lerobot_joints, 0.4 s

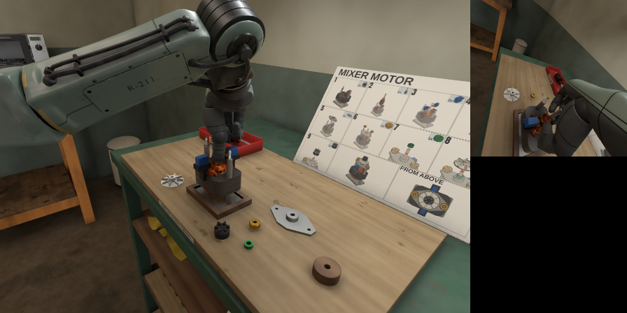R joints 0 25 85 36 -97 -65, 638 121 123, 0 0 -100, 28 96 0, 13, tips 22 34 129, 23 80 131, 8 52 88, -13 49 77. Torso joints 726. Camera 524 -346 350, 27 86 -43, 96 -29 2
{"j1.pos": 0.4, "j2.pos": 25.4, "j3.pos": 84.9, "j4.pos": 35.8, "j5.pos": -97.0, "j6.pos": -65.2, "grip.pos": 11, "thumb_x.pos": 22.2, "thumb_y.pos": 33.6, "thumb_z.pos": 128.7, "index_x.pos": 23.3, "index_y.pos": 79.5, "index_z.pos": 131.1, "middle_x.pos": 8.2, "middle_y.pos": 51.9, "middle_z.pos": 87.7, "ring_x.pos": -13.4, "ring_y.pos": 48.6, "ring_z.pos": 76.9, "t1.pos": 725.6}

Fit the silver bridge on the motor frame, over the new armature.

{"j1.pos": 0.4, "j2.pos": 25.6, "j3.pos": 85.5, "j4.pos": 35.8, "j5.pos": -97.5, "j6.pos": -64.7, "grip.pos": 11, "thumb_x.pos": 22.3, "thumb_y.pos": 33.1, "thumb_z.pos": 128.6, "index_x.pos": 23.3, "index_y.pos": 79.3, "index_z.pos": 130.1, "middle_x.pos": 8.2, "middle_y.pos": 52.0, "middle_z.pos": 89.2, "ring_x.pos": -13.4, "ring_y.pos": 48.4, "ring_z.pos": 80.0, "t1.pos": 725.6}
